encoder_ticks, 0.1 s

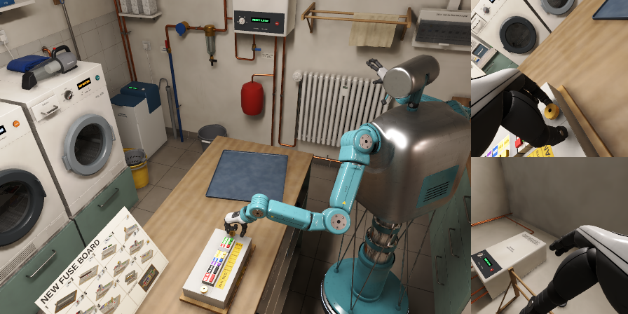R joints 38 61 -35 135 -29 -50 63, 529 -257 1294, 97 -11 -22, 25 32 91, 96, tips 15 -12 123, 21 106 124, 4 106 125. L joints -32 29 73 94 51 -69 -11, 131 714 937, 0 0 -100, -71 -71 0, 23, tips 15 -21 124, 14 -77 126, 5 -40 64. Torso joints 387. Base. Camera -770 1082 2014, 75 -32 -58, -41 -91 -3
2477,2746,1653,3588,1717,1483,2764,96,15,-12,123,21,106,124,4,106,125,1689,2383,2878,3119,2627,1266,1924,23,15,-21,124,14,-77,126,5,-40,64,387,0,0,2048

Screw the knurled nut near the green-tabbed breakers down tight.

2476,2747,1654,3588,1717,1484,2766,96,15,-12,123,21,106,124,4,106,125,1686,2364,2874,3156,2617,1257,1943,21,16,-21,124,15,-73,126,5,-40,64,387,0,0,2048
